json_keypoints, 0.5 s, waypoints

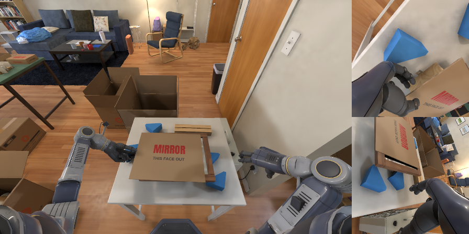R 338 -319 185, 21 -16 -96, 64 77 1, 96, tips 15 -9 124, 23 102 126, 6 103 126, -10 40 66, -21 39 60. L 448 206 104, -12 -99 -7, 0 -7 100, 30, tips 14 -25 125, 24 -69 125, 6 -69 125, -10 -40 65, -22 -38 57. Base. Head 0 46. Camera 114 1 707, 70 0 -72, 0 -100 0
{"right": {"points": [312.4, -299.6, 300.8, 300.5, -363.9, 184.6, 374.6, -274.7, 185.6], "thumb": [15.2, -8.9, 124.0], "index": [23.3, 102.1, 125.5], "middle": [5.9, 102.7, 125.6], "ring": [-9.6, 40.2, 66.3], "little": [-20.9, 39.3, 59.6]}, "left": {"points": [462.4, 325.2, 112.4, 448.4, 204.6, 129.0, 448.2, 208.1, 79.5], "thumb": [14.4, -24.7, 124.6], "index": [24.1, -69.3, 125.2], "middle": [6.0, -69.4, 125.4], "ring": [-10.0, -40.0, 64.7], "little": [-21.6, -38.5, 57.0]}, "base": [0.0, 0.0, 0.000], "head": [0.000, 0.799]}

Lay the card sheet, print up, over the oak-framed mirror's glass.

{"right": {"points": [294.9, -294.0, 284.3, 319.9, -357.6, 169.8, 345.1, -244.3, 171.2], "thumb": [15.2, -9.0, 124.3], "index": [23.3, 102.3, 125.6], "middle": [5.9, 102.6, 125.6], "ring": [-9.7, 39.8, 65.6], "little": [-20.6, 39.3, 59.7]}, "left": {"points": [461.9, 341.4, 127.4, 447.9, 218.4, 156.3, 448.2, 227.4, 73.0], "thumb": [14.6, -4.9, 124.7], "index": [24.1, -89.1, 125.2], "middle": [6.1, -89.0, 125.5], "ring": [-10.0, -40.0, 65.8], "little": [-20.6, -38.5, 59.0]}, "base": [-0.1, 0.1, 0.000]}
